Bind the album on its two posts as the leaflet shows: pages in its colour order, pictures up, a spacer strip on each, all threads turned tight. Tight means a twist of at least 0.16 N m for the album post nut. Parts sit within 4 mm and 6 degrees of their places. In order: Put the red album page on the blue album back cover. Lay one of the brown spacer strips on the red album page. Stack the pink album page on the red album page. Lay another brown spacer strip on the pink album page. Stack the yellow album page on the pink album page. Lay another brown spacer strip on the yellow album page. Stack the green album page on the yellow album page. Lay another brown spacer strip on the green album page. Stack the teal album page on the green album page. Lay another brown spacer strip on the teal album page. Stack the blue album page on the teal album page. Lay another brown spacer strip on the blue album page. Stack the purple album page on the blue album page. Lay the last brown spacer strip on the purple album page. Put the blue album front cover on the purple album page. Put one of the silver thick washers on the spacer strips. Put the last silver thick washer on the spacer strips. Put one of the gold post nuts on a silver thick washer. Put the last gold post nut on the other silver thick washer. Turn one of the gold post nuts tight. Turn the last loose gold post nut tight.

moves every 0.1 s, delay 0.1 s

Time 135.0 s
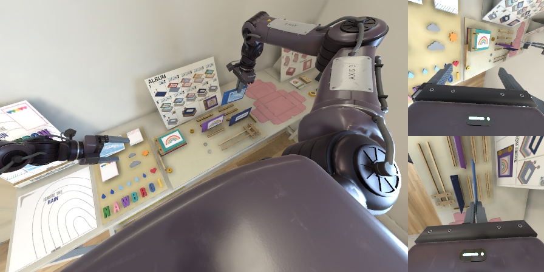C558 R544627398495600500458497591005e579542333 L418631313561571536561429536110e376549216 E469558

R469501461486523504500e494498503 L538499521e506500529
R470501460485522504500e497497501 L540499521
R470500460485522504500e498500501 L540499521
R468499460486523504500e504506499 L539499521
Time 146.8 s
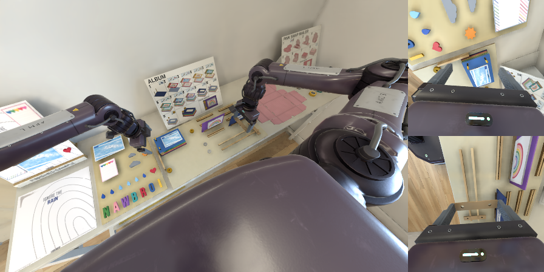C558 R542648357500600500449500586099e597554321 L432647331513596525493476597110e388553250 E469558

R438499482e459499533 L483485481514525496500
R438499480 L483486481514525496500
R437498481 L483485481515526496500
R437499482 L483485481515526496500
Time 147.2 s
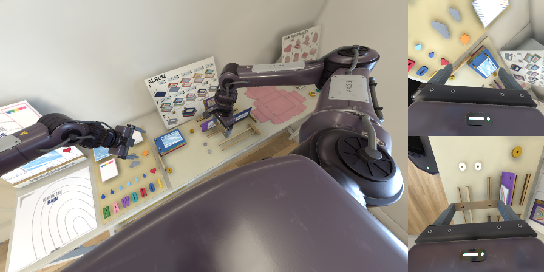C558 R514648349500600500448500586099e578554334 L424641323530588537527455585110e378552229 E469558

R438499482e442501521 L483485480514525496500
R438499481e437494517 L484485480514525496500
R438499482e437495510 L484485481514525496500
R439499482e438500504 L485487482512523496500
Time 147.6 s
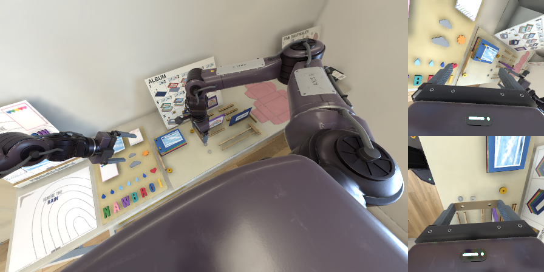C558 R490648343500600500448501586099e559554340 L418635316547579540550439562110e376551218 E469558

R438499482e435497499 L490490486509517497500
R439499482e434491492 L495494491506510499500
R440499483e435489486 L498497495502505500500
R440500485e438496481
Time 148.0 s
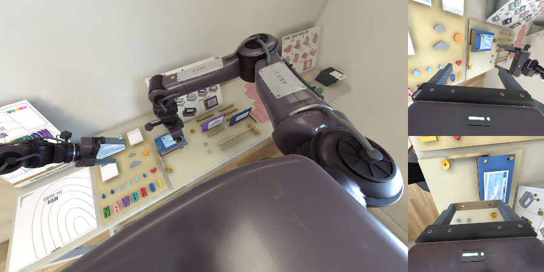C558 R463649335501600500448501586099e531552339 L413632310560571537560429537110e376550213 E469558

R448507493 L502500499500500500500
R458514503
R474517510 L502499500
R489515512
